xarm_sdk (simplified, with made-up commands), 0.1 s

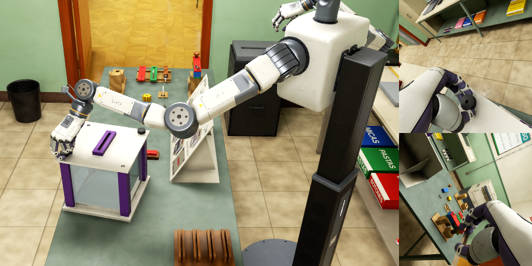R 428 -381 424, 42 -10 -90, 52 84 15, 22, tips 15 28 124, 24 65 125, 6 66 125, -10 41 66, -21 39 59. L 522 711 238, -1 0 -100, 4 -100 0, 19, tips 15 -31 123, 25 -66 125, 6 -63 124, -10 -41 57, -22 -41 51. Base. Camera -585 1365 1134, 54 -64 -54, -75 -66 5
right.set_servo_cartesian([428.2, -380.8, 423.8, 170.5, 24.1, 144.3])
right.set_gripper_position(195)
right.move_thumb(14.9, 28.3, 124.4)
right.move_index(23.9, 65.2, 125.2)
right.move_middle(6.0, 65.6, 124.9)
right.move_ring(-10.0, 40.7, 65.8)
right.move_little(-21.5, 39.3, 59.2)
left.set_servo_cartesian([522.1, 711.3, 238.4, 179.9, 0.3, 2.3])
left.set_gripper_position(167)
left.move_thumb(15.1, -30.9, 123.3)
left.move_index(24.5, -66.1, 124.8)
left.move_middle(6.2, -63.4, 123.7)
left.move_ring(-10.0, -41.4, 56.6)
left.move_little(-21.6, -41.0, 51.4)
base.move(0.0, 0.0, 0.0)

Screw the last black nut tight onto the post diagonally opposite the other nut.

right.set_servo_cartesian([428.7, -380.2, 423.8, 170.6, 24.1, 144.3])
right.set_gripper_position(197)
right.move_thumb(14.6, 27.5, 124.6)
right.move_index(23.9, 65.1, 125.2)
right.move_middle(5.9, 66.3, 124.9)
right.move_ring(-10.0, 40.6, 65.3)
right.move_little(-21.2, 39.3, 59.2)
left.set_servo_cartesian([523.0, 712.5, 237.4, 180.0, -0.2, -6.6])
left.set_gripper_position(35)
left.move_thumb(19.1, -59.4, 111.3)
left.move_index(21.5, -50.1, 119.8)
left.move_middle(5.2, -51.9, 118.7)
left.move_ring(-10.0, -42.9, 55.6)
left.move_little(-21.5, -41.8, 50.6)
